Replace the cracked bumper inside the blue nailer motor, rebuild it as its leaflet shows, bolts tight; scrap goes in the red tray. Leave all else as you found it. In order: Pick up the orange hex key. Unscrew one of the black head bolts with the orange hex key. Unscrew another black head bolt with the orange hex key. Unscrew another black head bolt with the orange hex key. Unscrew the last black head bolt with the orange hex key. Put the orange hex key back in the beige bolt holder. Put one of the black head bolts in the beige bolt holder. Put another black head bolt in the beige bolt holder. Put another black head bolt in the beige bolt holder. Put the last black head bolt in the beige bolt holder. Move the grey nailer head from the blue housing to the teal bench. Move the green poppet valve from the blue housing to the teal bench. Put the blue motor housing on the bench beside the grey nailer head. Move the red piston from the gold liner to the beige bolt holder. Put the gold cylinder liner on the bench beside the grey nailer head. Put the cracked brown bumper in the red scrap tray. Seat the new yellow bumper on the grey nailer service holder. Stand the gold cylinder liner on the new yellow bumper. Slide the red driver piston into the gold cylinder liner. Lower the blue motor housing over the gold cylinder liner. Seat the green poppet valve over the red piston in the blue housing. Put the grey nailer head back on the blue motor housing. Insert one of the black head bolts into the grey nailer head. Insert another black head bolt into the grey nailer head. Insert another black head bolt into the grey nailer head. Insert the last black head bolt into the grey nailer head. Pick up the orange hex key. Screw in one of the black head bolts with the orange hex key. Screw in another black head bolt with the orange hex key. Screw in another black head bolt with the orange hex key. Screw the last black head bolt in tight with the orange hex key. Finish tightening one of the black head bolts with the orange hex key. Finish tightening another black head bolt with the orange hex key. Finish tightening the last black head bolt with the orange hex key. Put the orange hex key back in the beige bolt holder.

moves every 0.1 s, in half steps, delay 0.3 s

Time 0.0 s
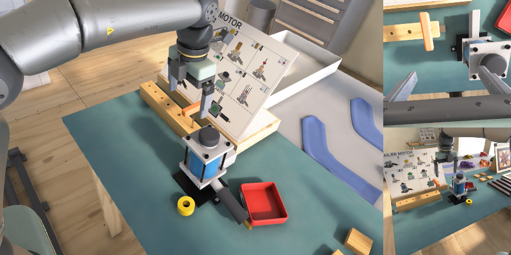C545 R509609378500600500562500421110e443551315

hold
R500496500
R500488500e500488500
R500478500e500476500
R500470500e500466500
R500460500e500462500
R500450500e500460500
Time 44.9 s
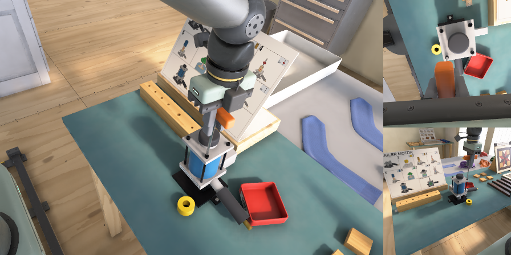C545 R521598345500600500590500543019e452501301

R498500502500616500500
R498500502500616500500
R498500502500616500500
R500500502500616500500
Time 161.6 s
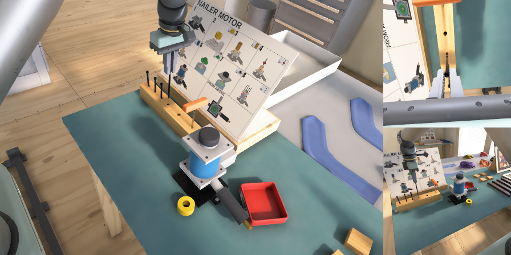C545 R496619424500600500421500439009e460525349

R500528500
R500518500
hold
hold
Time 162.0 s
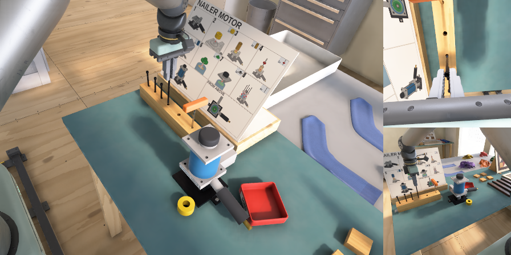C545 R496626424500600500421500438009e461527350

hold
R500514500
R500528500
R500542500
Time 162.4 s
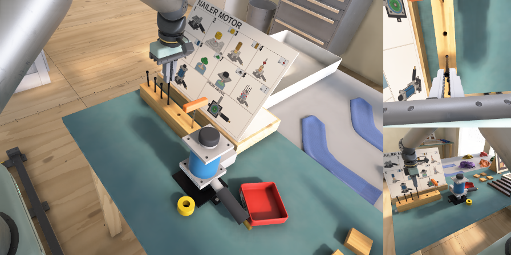C545 R496627424500600500421500438009e461528351

R500546500
R500536500
R500522500502500500515
R498510500
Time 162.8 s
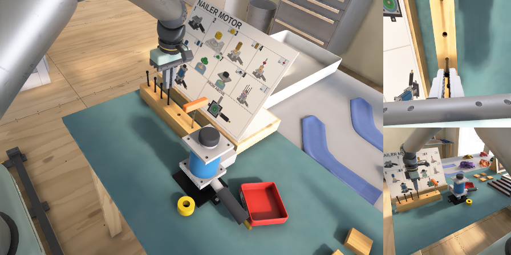C545 R496634424500600500421500439009e462530353

hold
R500500500
R500498500
R500486500
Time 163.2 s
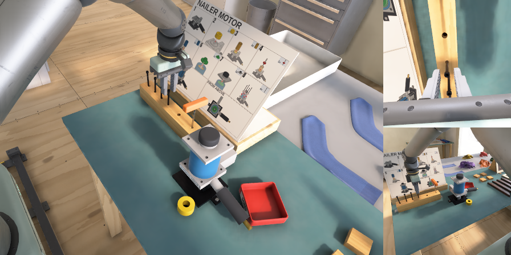C545 R496638424500600501421500439024e463532354

R500470498500500500540
R504452490500494500540e499478476
R509442478500486500518e503470466
R515450464500476500500
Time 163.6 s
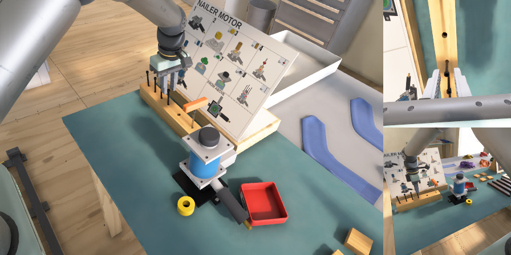C545 R496636424500600501421500439038e462532354

R517466452498468500500
R521478445498464500500
R523480445500462500500
R523482445500464500500
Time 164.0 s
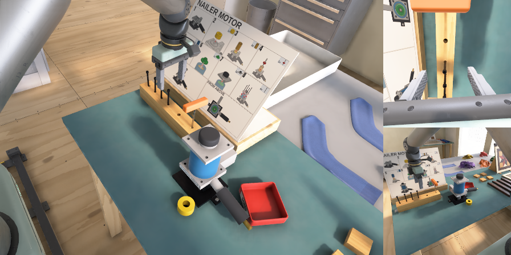C545 R498625418500600501430500428072e463525347

R521482445500464500500
R521482445500464500500
R521480447500464500500
R521482447498464500500
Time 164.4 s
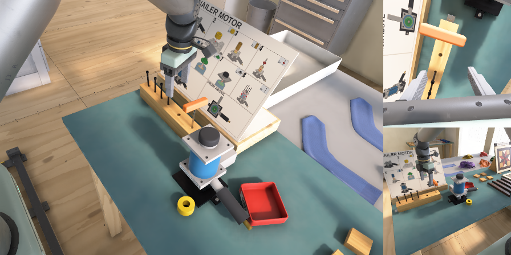C545 R503621406500600501453501412072e464520338

R521482445498464500500
R521480445500464500500
R521480445500464500500
R521480445500464500500e505486456
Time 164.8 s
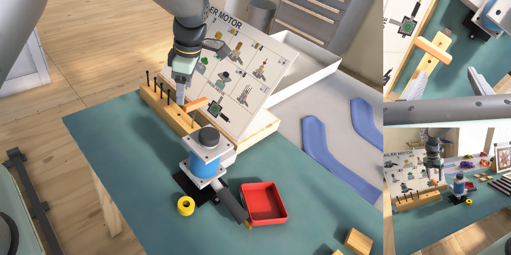C545 R508617394500600500479500402072e465515328

R521482445498464502500
R523482445498464500500
R521482447500462500500
R521480445500462500500
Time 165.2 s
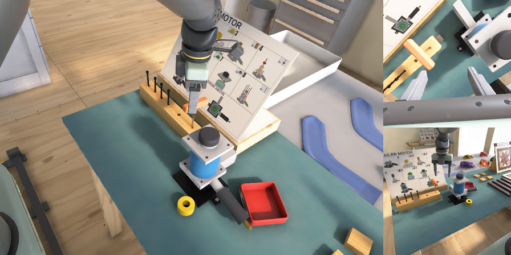C545 R512612382500600501507501400072e466511319

R521480445500464500500
R521482447500464500500
R521484447500464500500
R519492452498468500500
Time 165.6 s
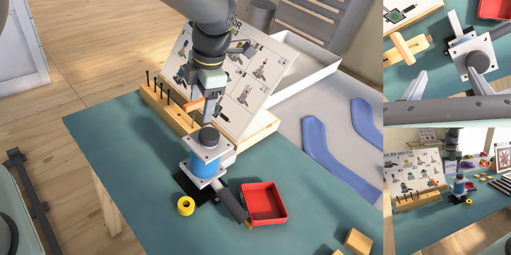C545 R517608370500600500535500406072e465508310

R513502462498474500500
R509516478500484500500
R506522488500494500500
R502516496
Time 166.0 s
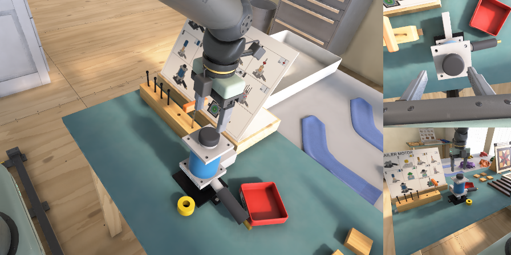C545 R522606360500600500557500418072e464506303

R500506500
R500502500500500500500
R500500500
R500502500
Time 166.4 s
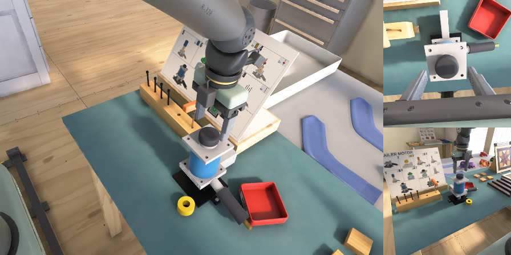C545 R523609357500600500561500421072e465507302

R498510500
R500524500
R500538500
R500548500e526516501
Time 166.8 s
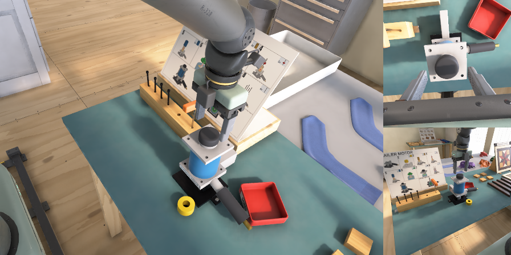C545 R523610357500600500561500421072e465507302

R500540500
R500526500
hold
R500502500
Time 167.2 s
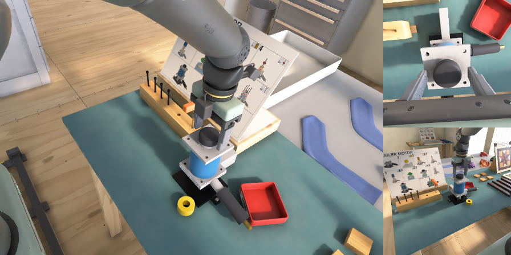C545 R522618357500600500561500421072e469510303

R500500500500500500460
R500500500500500500460
R500500500500500500460
R500500500500500500490
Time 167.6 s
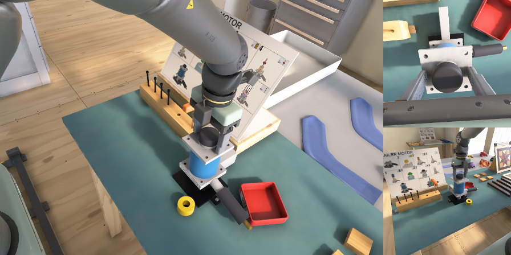C545 R522620357500600500561500421069e471511303

R500498500500500500490
R502488500500500500490
R500472500
R496452500
R488440502
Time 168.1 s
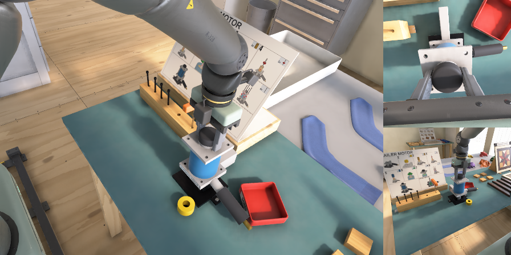C545 R522620357500600500561500421049e471511303

R464458509
R440486514
R420508518
R408520520
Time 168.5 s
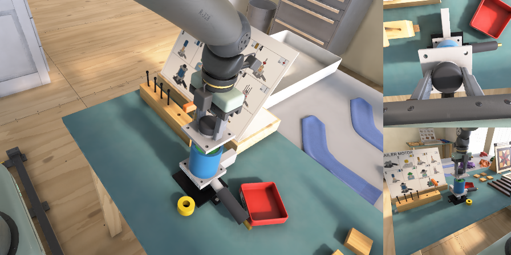C545 R520610358500600500561500421049e466507302

R408534520
R412544518
R420556516
R428564516
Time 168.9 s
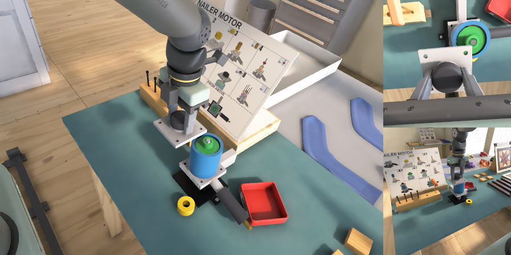C545 R502613362500600500561500421049e457503303

R434572516
R436574514e523520537
R438576514e525526545
R444578513
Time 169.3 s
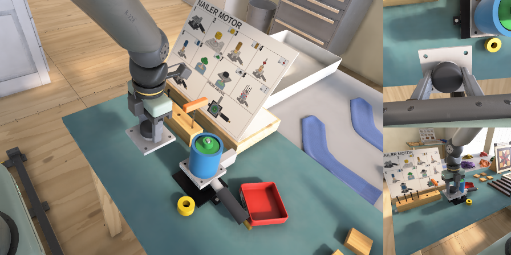C545 R486626365500600500561500421049e455503308

R460580509
R478576503
R492556500
R498534500
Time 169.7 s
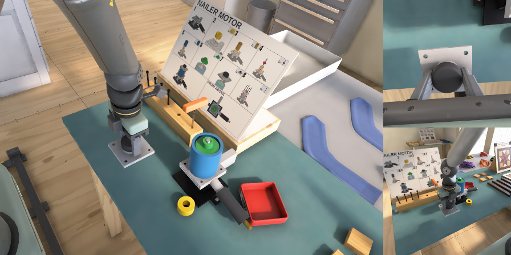C545 R473644368500600500561500421049e460508319

R500514500
hold
hold
R500498500
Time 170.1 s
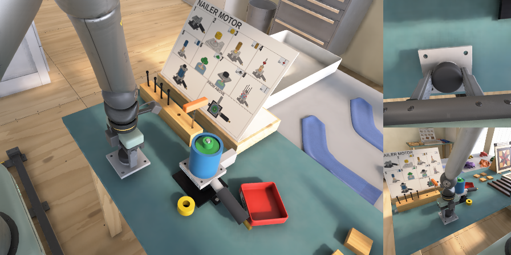C545 R471655368500600500561500421049e464515330

hold
R500502500
R500508500
R500516500
R498520500
R500518500
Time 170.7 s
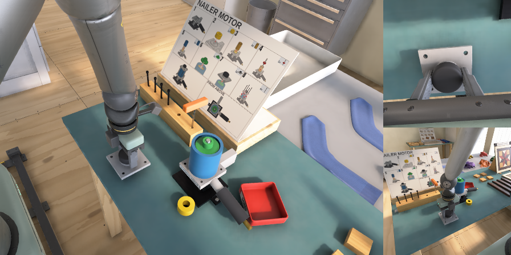C545 R471656368500600500561500421049e464515330

R500512500
R500510500500500500523
hold
hold
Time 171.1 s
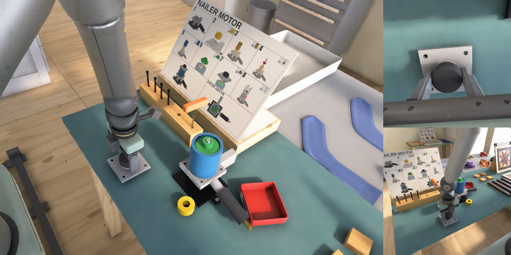C545 R471660368500600500561500421049e465518334

hold
R500492500
R500480500
R502458498
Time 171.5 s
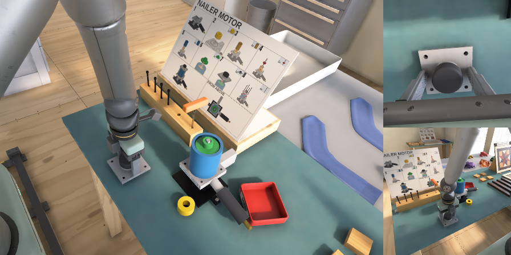C545 R471661368500600500561500421072e465518335

R504430498
R520416495500500500472
R544418489
R566426486
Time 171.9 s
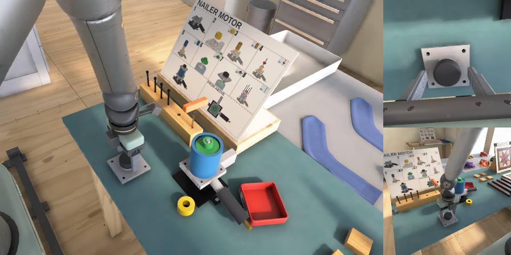C545 R471654368500600500561500421072e464515331

R576430484
R580434482e503490446
R582436482
R584436482
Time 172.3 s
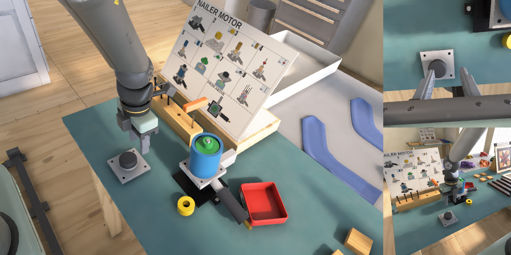C545 R482637366500600500561500421044e460507316

R584438482
R586444482
R586448482
R580458482
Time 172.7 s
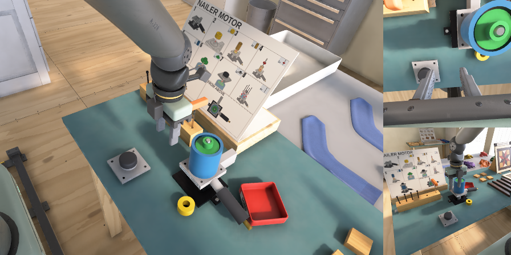C545 R500622362500600500561500421044e461505306

R566474484
R546494491
R524516495
R508520498
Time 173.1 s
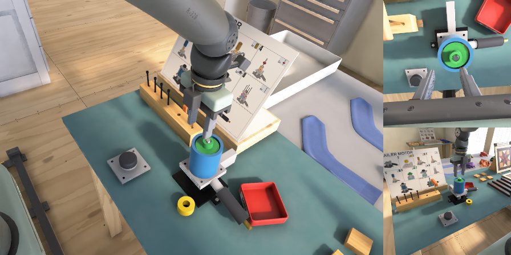C545 R518612358500600500561500421044e464506302

hold
hold
hold
R500510502
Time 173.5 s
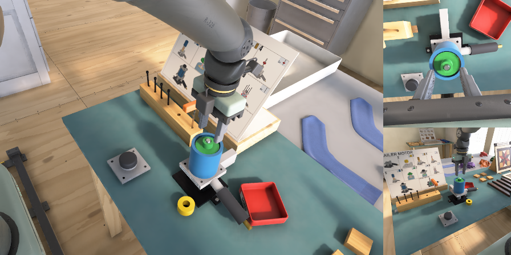C545 R523614357500600500561500421044e468509302

R500520502
R500532500
R500538500
R498532500
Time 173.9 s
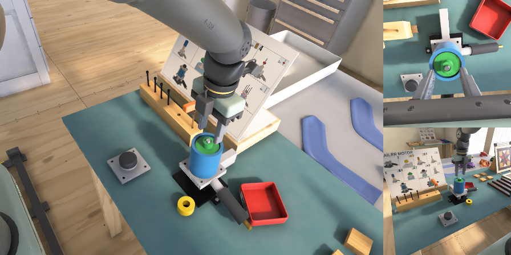C545 R522615357500600500561500421044e468509302

R500520500
R500510500
hold
hold
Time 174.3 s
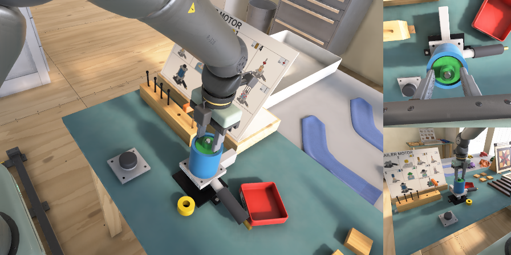C545 R522622357500600500561500421044e471511303

R500500500500500500460
R500500500500500500460
R500500500500500500471
hold
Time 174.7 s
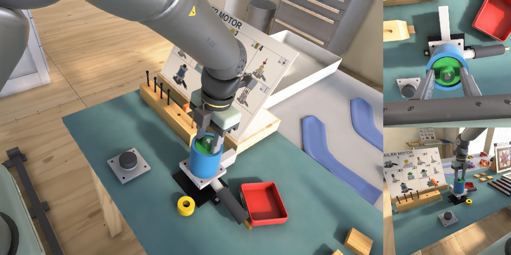C545 R522623357500600500561500421043e472512304

R500498500
R500486500
R500470500
R500450498e482484484
R502438492
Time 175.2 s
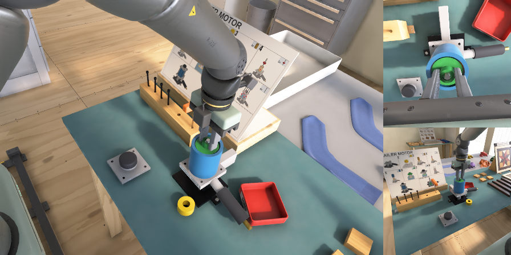C545 R522623357500600500561500421025e472512304

R503458470
R505488450
R508518428
R510538416
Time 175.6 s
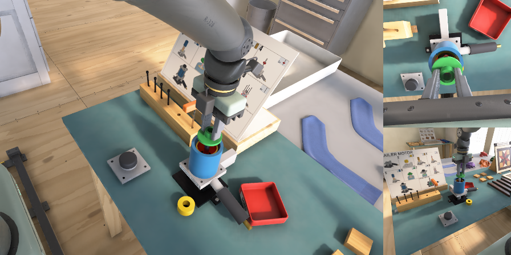C545 R523612356500600500562500421025e468509301

R510556418
R510570426
R508578434
R506582438
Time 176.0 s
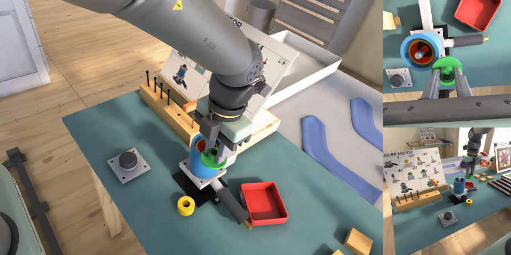C545 R525617340500600500561500421025e466507295

R507584442
R507586448e545538479
R505586462
R501582478
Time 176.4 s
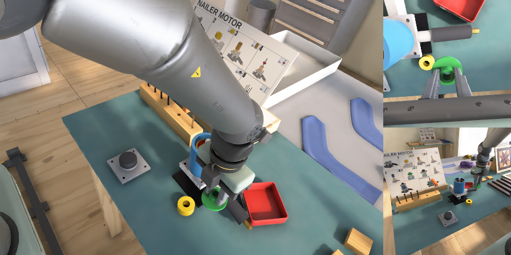C545 R527635325500600500561500421025e472511290

R500562492
R500538498
R500516500
hold
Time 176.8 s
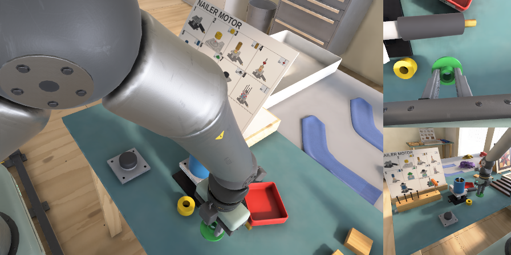C545 R527653318500600500562500421025e483520288

R500500500
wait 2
R500506500
R500514500
R500520502
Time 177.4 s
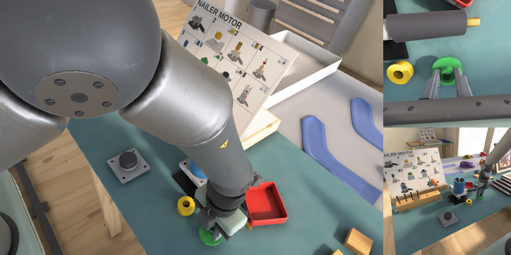C545 R527656318500600500561500421025e485523289

R500520502
R500518500
R500514498500500500519
hold
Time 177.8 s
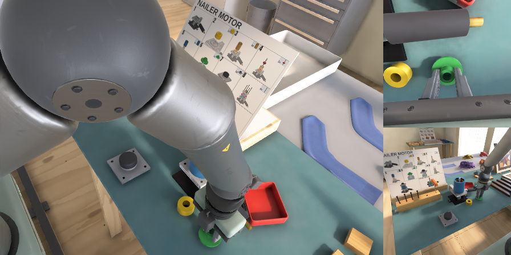C545 R527660318500600500562500421025e487524290

hold
hold
R500498500
R500486500
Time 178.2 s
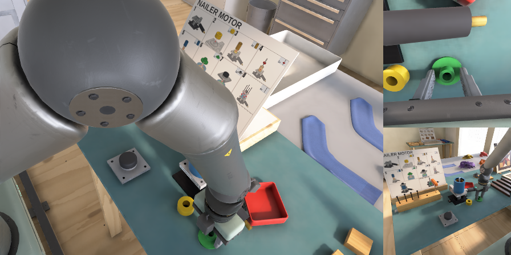C545 R527662318500600500562500421044e489526291

R500468500
R500438502
R500414506500500500540
R497402520500500500540
R495402536500500500540
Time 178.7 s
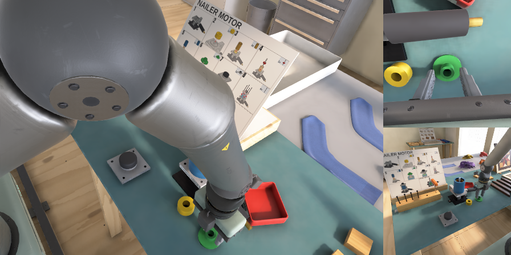C545 R527657318500600500562500421044e487524290

R495404548500500500520e452460505
R493406554
R494416564
R492428578
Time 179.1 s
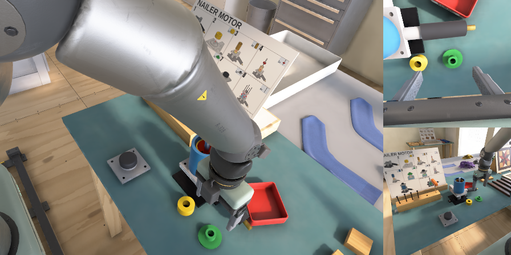C545 R527636324500600500562500421100e475513289

R490442590
R488456594
R490472586
R492488568
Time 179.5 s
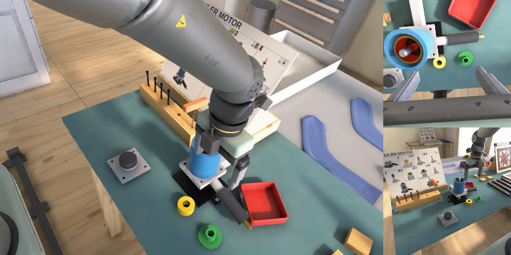C545 R525618339500600500562500421100e467507293

R495508540
R498524518
R500520504
hold
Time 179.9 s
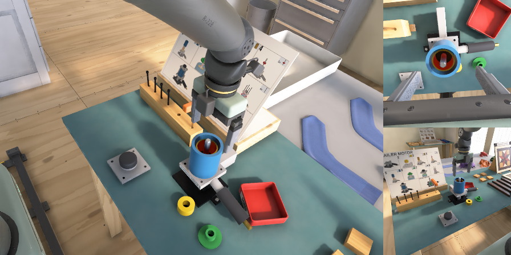C545 R522613356500600500562500421100e467508301

hold
hold
R502514500
R500532500
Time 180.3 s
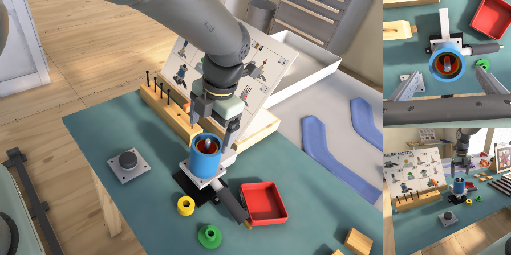C545 R522616357500600500562500421100e469509302

R500554500
R500564500e534526507
R500554500
R500534500
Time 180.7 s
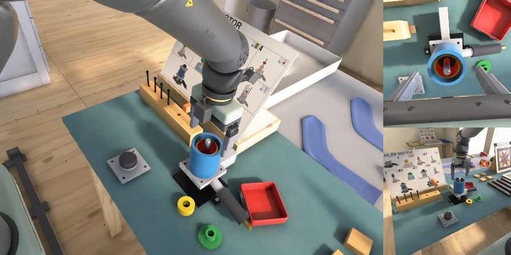C545 R522621357500600500562500421100e470510303

R500514500
R500504500
hold
R500500500500500500460
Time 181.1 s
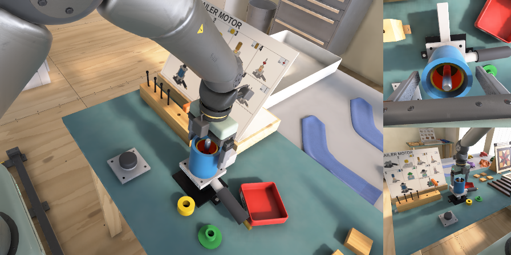C545 R522631357500600500562500421100e476515304

R500500502500500500460
R500500500500500500460
R500500500500500500490
R500498500500500500490
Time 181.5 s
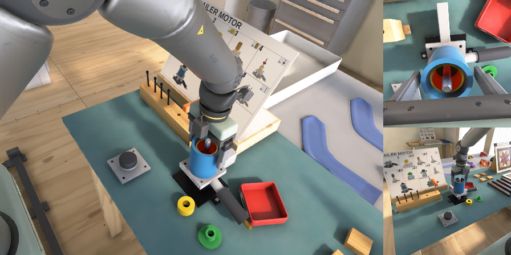C545 R522631357500600500562500421080e476515304

R500486500500500500490
R500468500
R500438500
R500412500
R500398500
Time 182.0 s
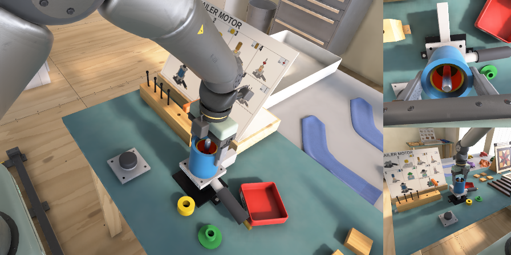C545 R522630357500600500562500421078e476515304

R500396502
R494408504
R484430508
R463468521
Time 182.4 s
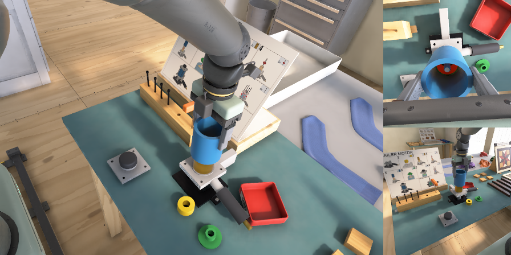C545 R522613357500600500562500421078e468508302

R439504534e478490507
R423528542
R417538542
R415542546
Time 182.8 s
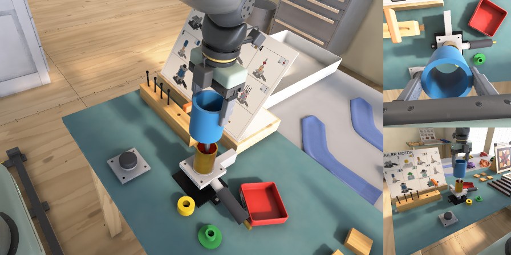C545 R518599360500600500562500421078e459504301

R415542544
R417544544
R417544544
R415544544
